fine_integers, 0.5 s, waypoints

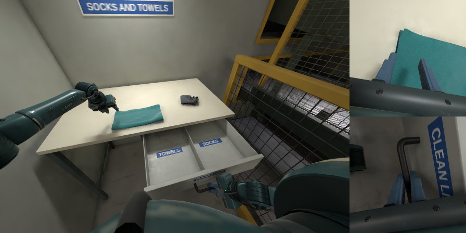R 260 -233 719, 46 35 -82, 87 1 49, 12. L 721 186 910, 50 -11 -86, 0 -99 13, 43. Base. Head -15 40. Camera 112 -22 1313, 74 -20 -64, -26 -97 0
26018,-23350,71884,19345,21536,9047,1200,72078,18596,90996,29152,450,7822,4293,0,0,0,-2617,6993

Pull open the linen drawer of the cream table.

21670,-23248,71603,19713,21746,8858,959,72045,18602,91039,29155,453,7834,4293,10,6,3,-2615,6993
